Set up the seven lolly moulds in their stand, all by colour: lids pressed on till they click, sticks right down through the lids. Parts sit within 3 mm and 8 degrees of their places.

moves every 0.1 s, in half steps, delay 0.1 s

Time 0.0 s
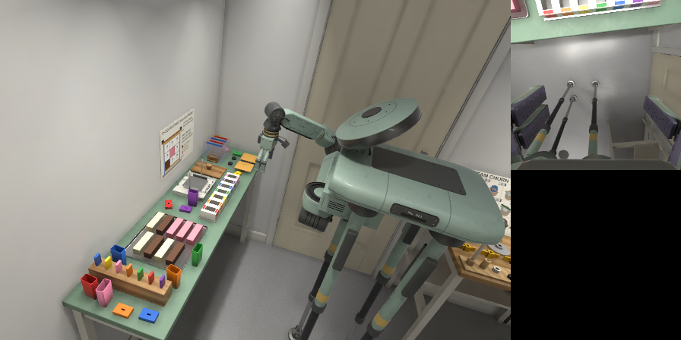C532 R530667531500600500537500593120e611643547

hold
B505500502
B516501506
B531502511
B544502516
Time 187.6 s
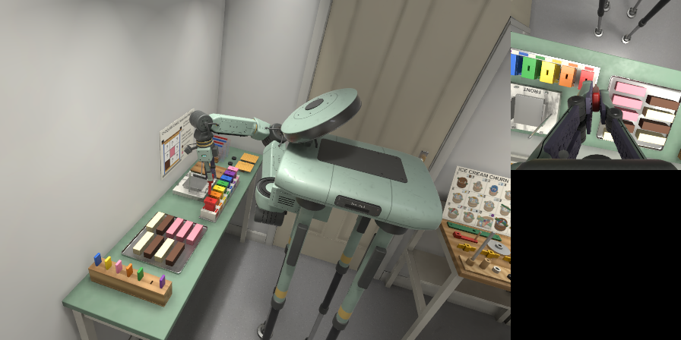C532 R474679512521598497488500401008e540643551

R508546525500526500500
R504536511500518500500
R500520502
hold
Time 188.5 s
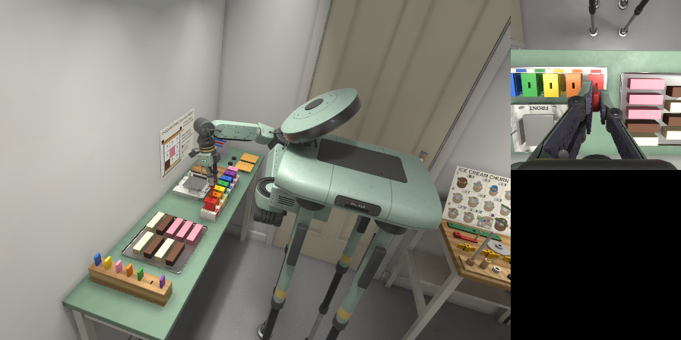C532 R475687515520598494474500403008e545646552

R500522500
R502534500
R500546500
R500558500
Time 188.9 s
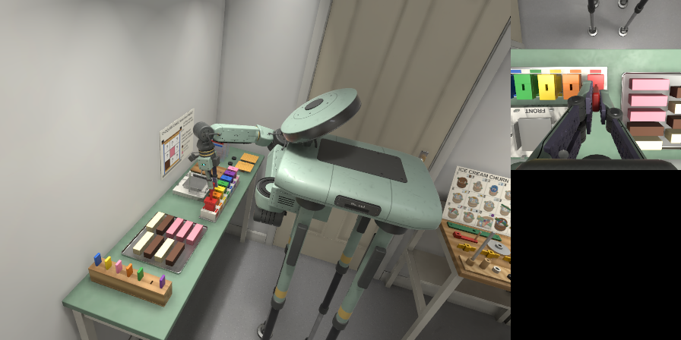C532 R475693515520598494473500404008e545648553

R502560500
R502548500
R500530500
R500514500
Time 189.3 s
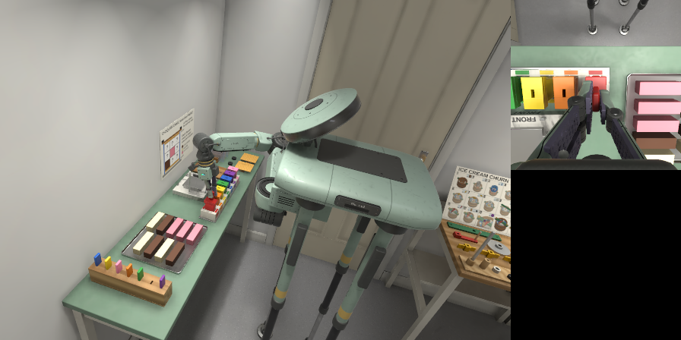C532 R475704515520598494473500404008e545654555

R500506500
hold
hold
R500506500500500500514
hold
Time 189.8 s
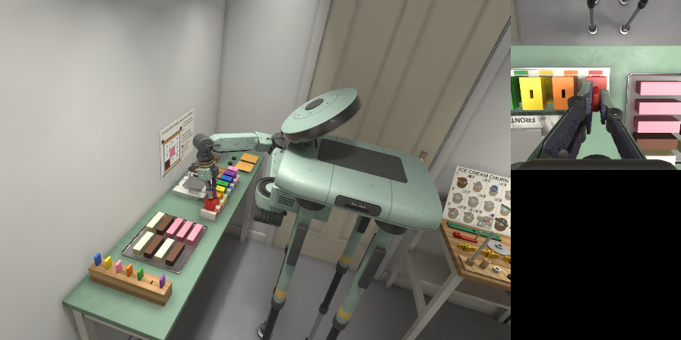C532 R475704515520598494473500404008e545654555

hold
hold
hold
hold
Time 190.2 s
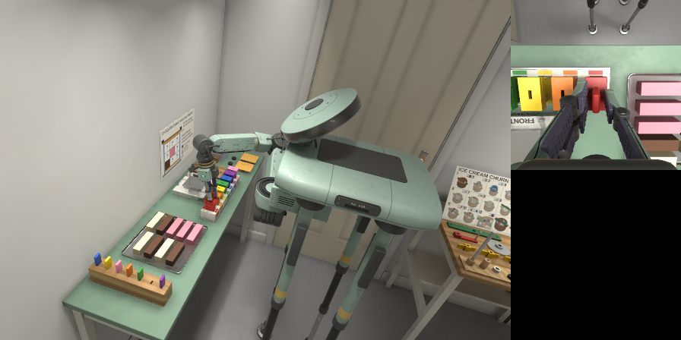C532 R475705515520598494473500404022e545654555

R500492500
R500476500
R500452500500496500500
R498426498500492500500
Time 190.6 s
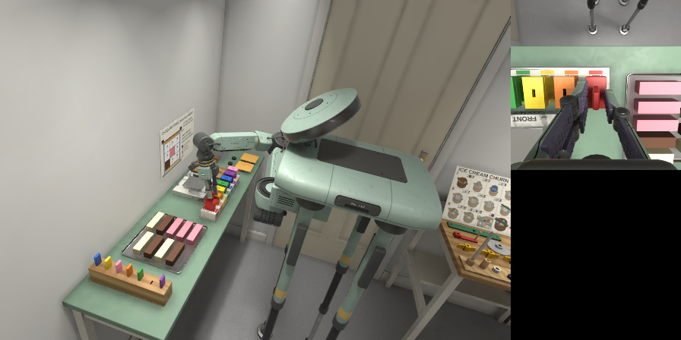C532 R475702515520598494474500404022e545653554

R494418489500484500500
R487428474500474500500
R478446457500466500500
R470468444500462500500
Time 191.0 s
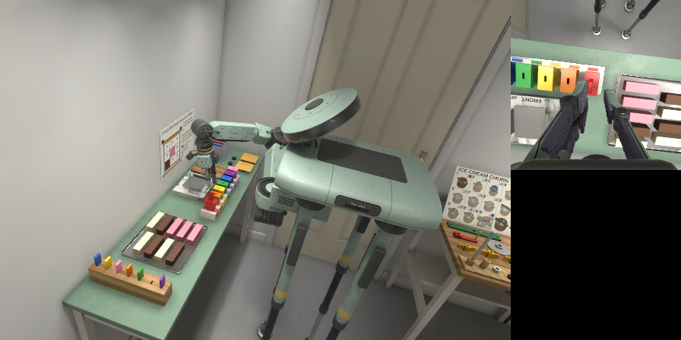C532 R473685511520598498488500401022e541646552

R463484431500462498500
R457498420500464498500
R454508415500464500500
R453514409500464500500
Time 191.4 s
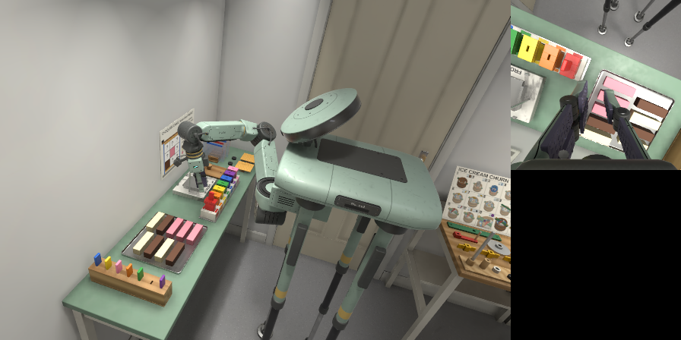C532 R465683496521598504517500401022e524641550

R453516409498466500500
R453518409498464502500
R451518409498464502500
R451516409498466500500
